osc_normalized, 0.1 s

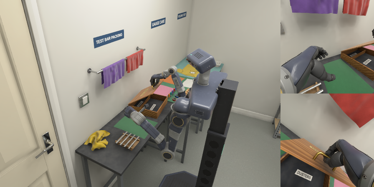R 522 -313 1046, 26 3 -96, 96 11 26, 0, tips 15 40 124, 20 49 124, 4 49 123, -13 49 121, -29 53 110. L 475 99 998, 20 -67 -72, -93 10 -35, 76, tips 15 -1 124, 21 -93 125, 4 -91 125, -12 -91 121, -28 -94 108. Base. Camera -173 1129 1831, 44 -76 -48, -86 -50 1

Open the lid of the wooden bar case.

[0.026, 0.003, 0.024, -0.001, 0.020, 0.000, 1.00, 0.000, 0.000, 0.000, 0.000, 0.000, 0.000, 0.000, 0.000, 0.000, -0.002, 0.009, 0.008, 0.000, 0.000, 0.000, 0.019, -0.070, 0.020, -0.072, -0.031, -0.024, -0.16, 0.006, -0.087, 0.000, 0.000, 0.044, 0.004, 0.000, 0.033, 0.000, 0.000, 0.000, 0.000, 0.000, 0.000, 0.000, 0.000, 0.000, 0.000]
